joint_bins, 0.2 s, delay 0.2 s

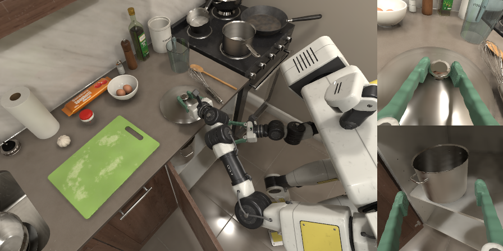R joints -10 -4 -18 140 28 -18 -17, 426 -287 608, 92 -22 -33, -24 -97 0, 124. L joints 89 -19 -62 75 -21 -42 50, 609 -386 797, 48 -80 -35, -86 -51 0, 39. Torso joints 308. Camera 589 347 1622, 1 -57 -82, -100 6 -5

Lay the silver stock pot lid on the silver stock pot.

128 128 128 128 128 128 128 254 129 127 129 127 125 126 129 60 128
